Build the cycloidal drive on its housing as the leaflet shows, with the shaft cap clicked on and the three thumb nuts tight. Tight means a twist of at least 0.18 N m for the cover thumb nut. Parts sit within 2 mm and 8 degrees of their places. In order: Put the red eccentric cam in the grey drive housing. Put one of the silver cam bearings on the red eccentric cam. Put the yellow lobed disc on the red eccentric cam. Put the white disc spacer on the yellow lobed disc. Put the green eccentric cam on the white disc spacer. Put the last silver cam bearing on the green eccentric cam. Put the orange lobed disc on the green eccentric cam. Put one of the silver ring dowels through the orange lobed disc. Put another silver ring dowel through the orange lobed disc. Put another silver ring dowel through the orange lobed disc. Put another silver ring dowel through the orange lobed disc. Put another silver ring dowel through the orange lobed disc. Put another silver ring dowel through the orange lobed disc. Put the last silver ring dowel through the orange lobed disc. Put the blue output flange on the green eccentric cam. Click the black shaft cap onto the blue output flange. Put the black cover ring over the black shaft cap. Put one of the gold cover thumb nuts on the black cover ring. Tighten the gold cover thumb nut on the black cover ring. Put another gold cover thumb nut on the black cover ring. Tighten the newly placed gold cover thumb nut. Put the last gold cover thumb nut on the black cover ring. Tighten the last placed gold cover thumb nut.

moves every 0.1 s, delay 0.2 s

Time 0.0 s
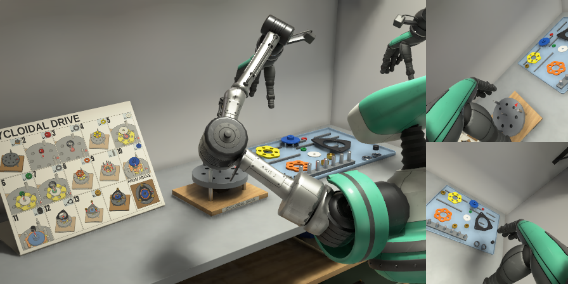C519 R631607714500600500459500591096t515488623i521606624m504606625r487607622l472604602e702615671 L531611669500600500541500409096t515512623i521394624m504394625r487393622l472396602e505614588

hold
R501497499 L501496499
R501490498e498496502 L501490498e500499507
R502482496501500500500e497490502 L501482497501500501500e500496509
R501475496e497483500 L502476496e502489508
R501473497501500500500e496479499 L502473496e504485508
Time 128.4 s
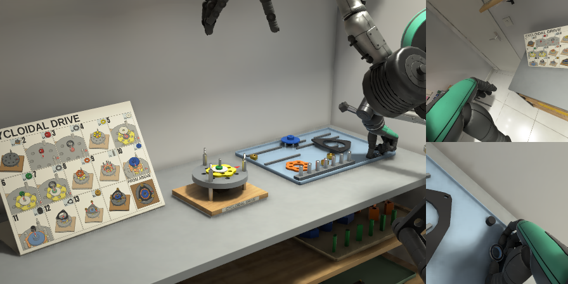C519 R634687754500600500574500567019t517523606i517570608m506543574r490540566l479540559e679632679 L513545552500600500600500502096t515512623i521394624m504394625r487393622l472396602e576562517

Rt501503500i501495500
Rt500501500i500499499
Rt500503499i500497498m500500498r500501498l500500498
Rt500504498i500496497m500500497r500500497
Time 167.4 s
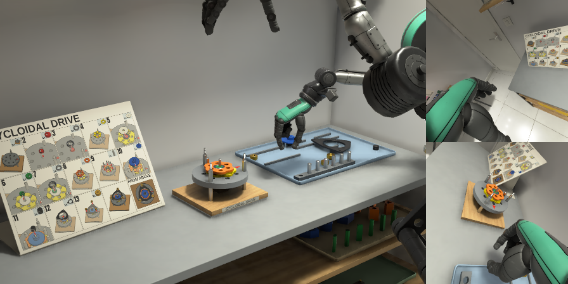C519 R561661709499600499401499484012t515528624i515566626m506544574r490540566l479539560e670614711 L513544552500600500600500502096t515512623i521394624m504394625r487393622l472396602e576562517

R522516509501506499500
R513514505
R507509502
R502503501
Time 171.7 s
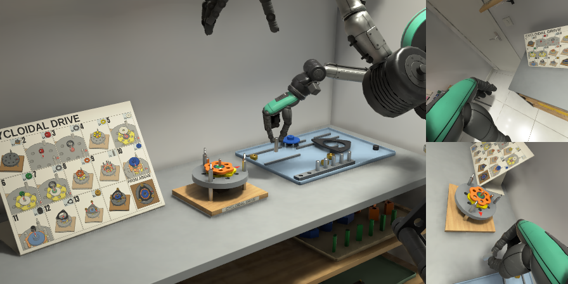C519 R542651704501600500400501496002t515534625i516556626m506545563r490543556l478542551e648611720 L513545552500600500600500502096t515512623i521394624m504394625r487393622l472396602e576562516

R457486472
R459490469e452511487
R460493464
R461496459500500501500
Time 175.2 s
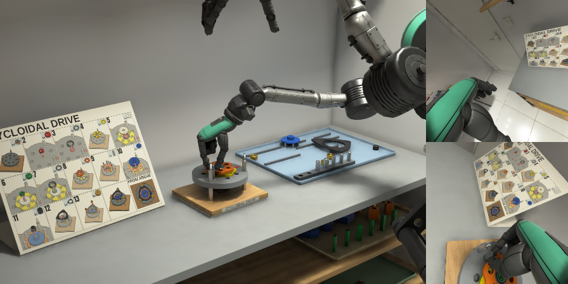C519 R500660668500600500400500496001t515534625i516556626m506545563r489543556l478542550e603621700 L513545552500600500600500502096t515512623i521394624m504394625r487393622l472396602e576562516

R500502500
R500502500
R501502500
hold
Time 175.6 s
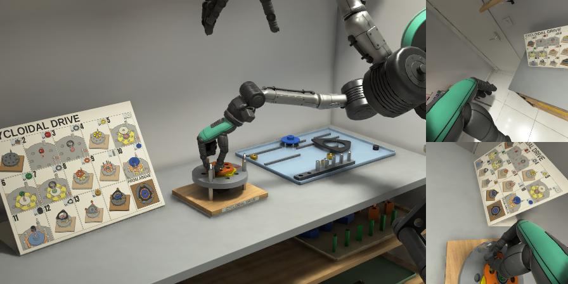C519 R500661668500600500400500496001t515534625i516556626m506545563r489543556l478542550e603622699 L513545552500600500600500502096t515512623i521394624m504394625r487393622l472396602e576562516

R500500500
Rt502509497i501491497
hold
hold
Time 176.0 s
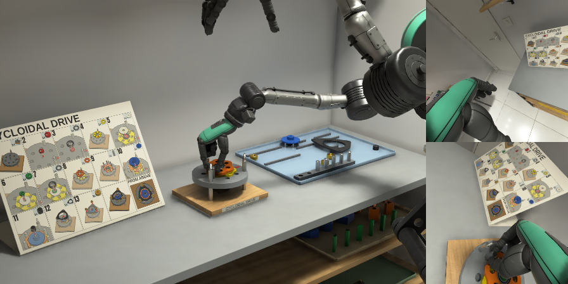C519 R500661668500600500400500496001t515534625i516556626m506545563r489543556l478542550e603622699 L513545552500600500600500502096t515512623i521394624m504394625r487393622l472396602e576562516

Rt501507498i501493498
Rt500502499i500498499
Rt500499500i500501500
R501499500t500499500i500501500
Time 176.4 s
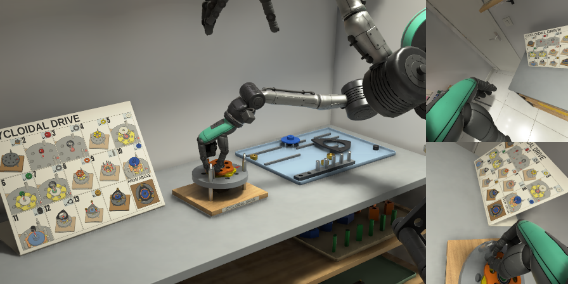C519 R500661668500600500400500496002t516534624i516557626m506545563r489543556l478542550e603622699 L513545552500600500600500502096t515512623i521394624m504394625r487393622l472396602e576562516

Rt500498500i500502500
Rt500497500i500502500
Rt500495500i499506499m500500502r500499501l500499501
Rr500499502l501497503
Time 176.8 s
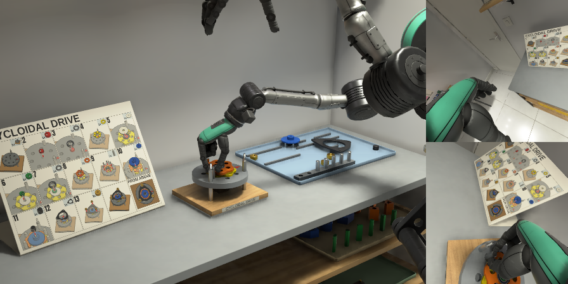C519 R500661668500600500400500496005t515532624i516558626m506545563r489543556l478542550e603622699 L513545552500600500600500502096t515512623i521394624m504394625r487393622l472396602e576562516

Rm500499507r500498506l500499504
Ri500501500m500499504r500499504l501499503
Rm500499507r500499507l501500506
Rm500500505
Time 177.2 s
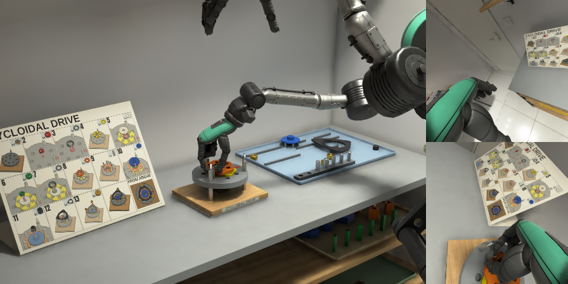C519 R500661668500600500400500496011t515528624i515564625m507544567r490541559l478540554e603622699 L513545552500600500600500502096t515512623i521394624m504394625r487393622l472396602e576562516

Rm500500505r500499504
Rl500500502
Rr500500501
hold
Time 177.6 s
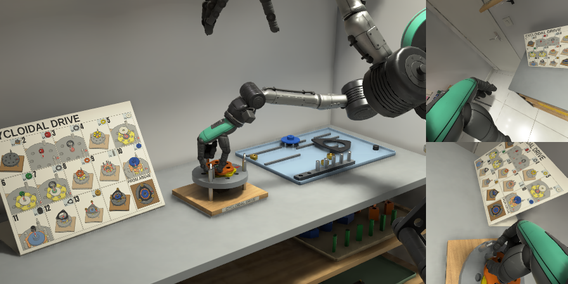C519 R500661668500600500400500496011t515528624i515563625m507544573r490540565l479539559e603622699 L513545552500600500600500502096t515512623i521394624m504394625r487393622l472396602e576562516

R500498500
R500493500
R500487500
R500483500t500501500
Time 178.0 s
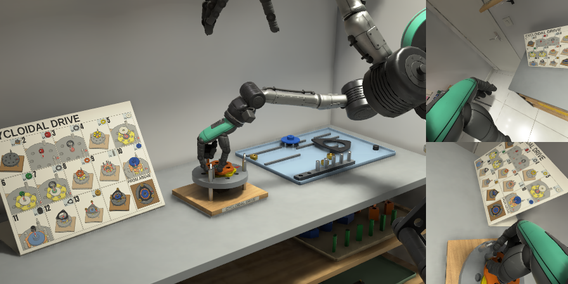C519 R500660668500600500400500496011t515528624i515563625m507544574r490541566l478539560e603622700 L513545552500600500600500502096t515512623i521394624m504394625r487393622l472396602e576562516

R500484500t500503500
R500490500
hold
hold
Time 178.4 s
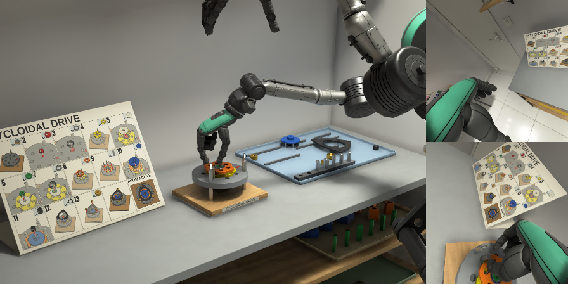C519 R500654668500600500400500496009t515530624i515563625m507544574r490541566l478539560e602620700 L513545552500600500600500502096t515512623i521394624m504394625r487393622l472396602e576562516

hold
Re501505496
R500499500e502513486
Re502520478
Re502521473
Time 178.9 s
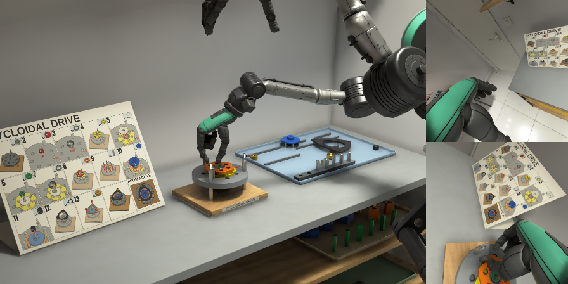C519 R500654668500600500400500496008t516531624i515563625m507544574r490541566l478539560e603623698 L513545552500600500600500502096t515512623i521394624m504394625r487393622l472396602e576562516

Re502520471
Re501517469
Re500513475
hold
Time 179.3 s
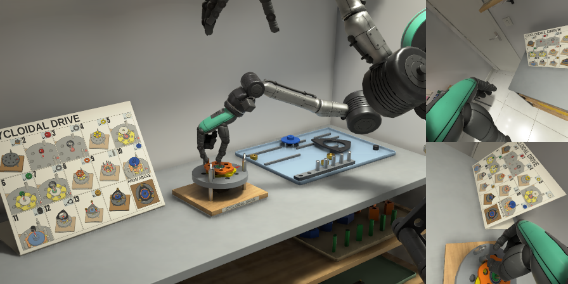C519 R500654667500600499400500496008t515531624i515563625m507544574r490541566l478539560e603631686 L513545552500600500600500502096t515512623i521394624m504394625r487393622l472396602e576562516

hold
R500499501
hold
Rt500499500i500501500
